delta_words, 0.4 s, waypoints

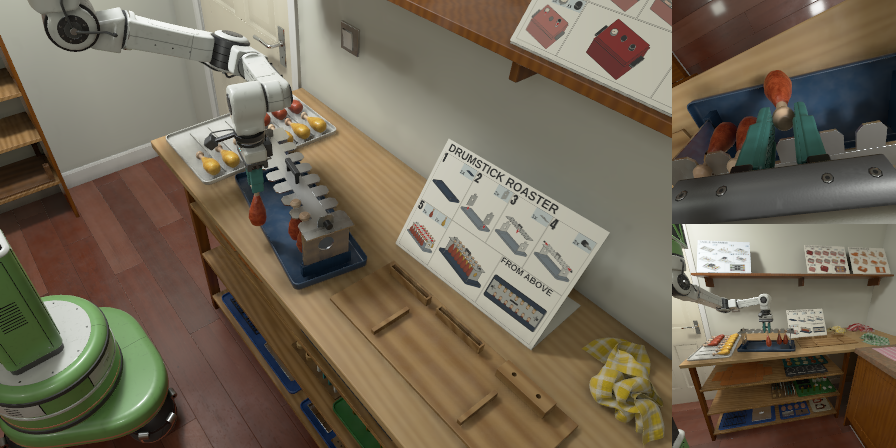R -194 826 1023, 0 100 -1, -38 1 92, 23. Base. Camera 1905, 0 68 73, 100 0 0

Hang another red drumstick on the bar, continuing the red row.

R right 34 down 8 near 20 ccw 3 close 6 B500500500
